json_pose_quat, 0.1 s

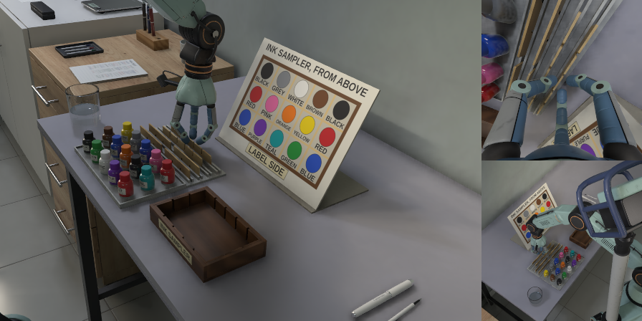R 487 320 787, -8 -4 -100, 87 49 -9, 18, tips 0 -17 147, 14 9 146, -14 9 146. Base. Camera 479 -731 1343, 10 86 -51, 100 -9 4
{"arm": {"position": [0.487, 0.320, 0.787], "rotation": [0.021, -0.505, -0.862, 0.038], "gripper": 0.018, "thumb": [0.000, -0.017, 0.147], "index": [0.014, 0.009, 0.146], "middle": [-0.014, 0.009, 0.146]}, "base": [0.000, 0.000, 0.000]}

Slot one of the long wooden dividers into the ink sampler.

{"arm": {"position": [0.487, 0.320, 0.780], "rotation": [0.021, -0.505, -0.862, 0.037], "index": [0.015, 0.009, 0.146], "middle": [-0.015, 0.009, 0.146]}}
